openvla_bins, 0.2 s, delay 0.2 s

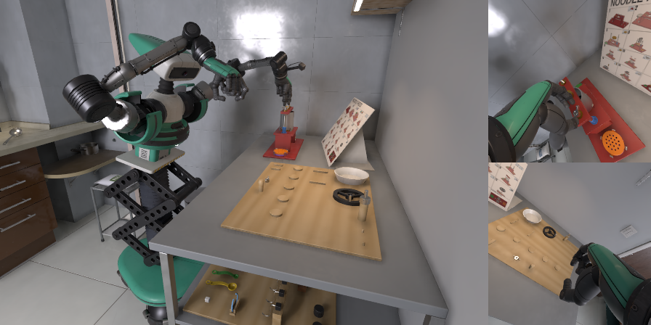R -43 -185 846, 5 94 33, 95 5 -30, 17, tips 17 24 106, 17 70 108, 6 43 74, -10 40 66, -21 39 59. L 205 -295 1345, 1 94 34, -38 32 -87, 27, tips 15 -26 124, 24 -68 125, 6 -68 125, -10 -40 66, -21 -39 59. Base. Camera 447, 0 -94 -35

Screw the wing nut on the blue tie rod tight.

128 128 128 128 128 128 46 128 128 128 128 128 128 128 128 128 128 128 128 128 128 128 128 127 128 128 112 122 72 128 128 128 128 128 128 128 128 128 128 128 128 128 128 128 128 128 128
